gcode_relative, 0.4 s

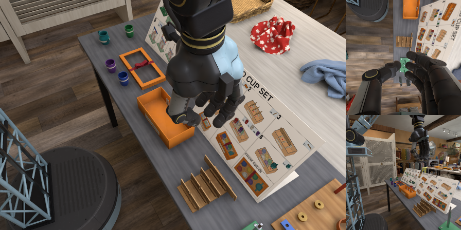R 570 -441 464, 10 3 -99, 97 20 11, 10, tips 0 -18 176, 30 16 178, 0 15 178, -30 16 178. Base. Camera 415 -714 863, 20 57 -80, 94 -33 0

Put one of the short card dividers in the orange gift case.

G91 G1 X-0.2 Y0.1 Z-41.2 A0.0 B0.0 C0.0 S10.5
